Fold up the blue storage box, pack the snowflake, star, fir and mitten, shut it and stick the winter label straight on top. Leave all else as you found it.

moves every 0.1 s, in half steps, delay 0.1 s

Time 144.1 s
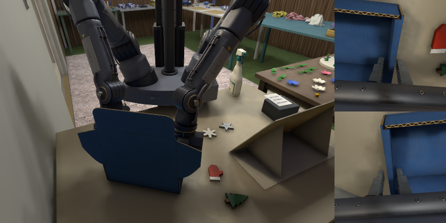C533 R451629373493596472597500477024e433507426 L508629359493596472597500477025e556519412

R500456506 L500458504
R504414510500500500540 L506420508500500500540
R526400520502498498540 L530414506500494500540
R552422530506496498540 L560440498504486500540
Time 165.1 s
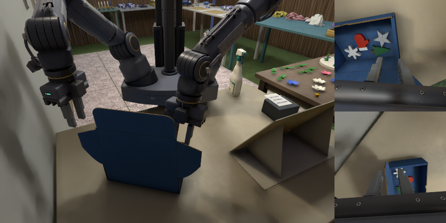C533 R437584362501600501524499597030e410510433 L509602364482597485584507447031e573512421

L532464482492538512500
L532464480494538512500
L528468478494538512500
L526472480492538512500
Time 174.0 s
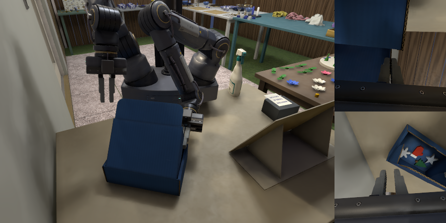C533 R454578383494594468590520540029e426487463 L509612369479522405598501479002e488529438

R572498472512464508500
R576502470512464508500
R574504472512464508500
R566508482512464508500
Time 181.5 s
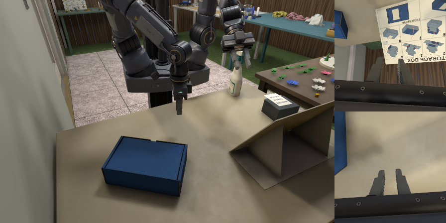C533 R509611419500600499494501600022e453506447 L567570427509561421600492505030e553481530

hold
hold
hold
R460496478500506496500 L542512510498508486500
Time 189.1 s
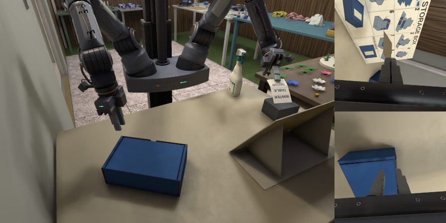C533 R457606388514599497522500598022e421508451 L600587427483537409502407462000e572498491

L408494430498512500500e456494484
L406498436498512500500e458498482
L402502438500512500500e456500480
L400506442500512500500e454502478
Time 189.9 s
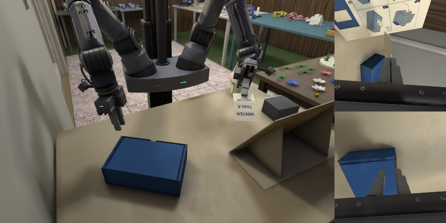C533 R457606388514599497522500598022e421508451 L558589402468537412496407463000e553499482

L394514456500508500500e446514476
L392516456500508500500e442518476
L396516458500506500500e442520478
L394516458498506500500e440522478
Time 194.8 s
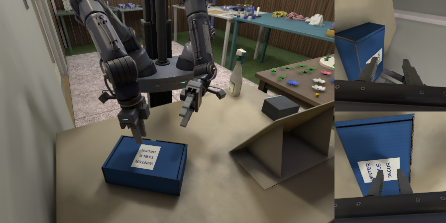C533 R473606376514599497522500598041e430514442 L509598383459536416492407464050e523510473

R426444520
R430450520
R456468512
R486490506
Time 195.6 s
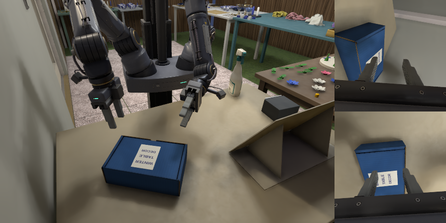C533 R457595381514599497522500598050e423508450 L509598383459536416492407464050e523510473

hold
hold
hold
hold
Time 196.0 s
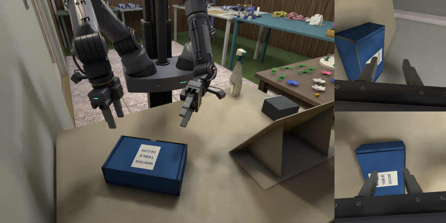C533 R457595381514599497522500598050e423508450 L509598383459536416492407464050e523510473

hold
hold
hold
hold
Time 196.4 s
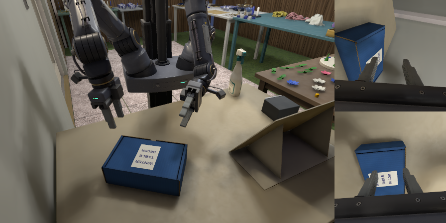C533 R457595381514599497522500598050e423508450 L509598383459536416492407464050e523510473

done
